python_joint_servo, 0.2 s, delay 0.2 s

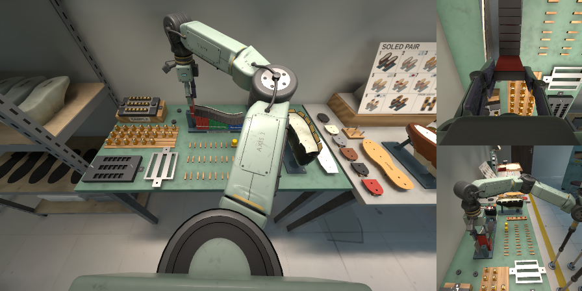R joints 25 109 -85 73 -73 100 -42, 800 135 183, 0 0 -100, -100 -3 0, 50. Torso joints 618. Base. Head 1 50. Camera 233 2 543, 64 1 -77, 2 -100 0
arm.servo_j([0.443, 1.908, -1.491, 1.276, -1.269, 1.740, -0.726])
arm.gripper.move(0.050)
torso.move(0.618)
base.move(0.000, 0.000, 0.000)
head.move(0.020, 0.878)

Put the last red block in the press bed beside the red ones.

arm.servo_j([0.462, 1.852, -1.527, 1.340, -1.307, 1.675, -0.701])
arm.gripper.move(0.045)
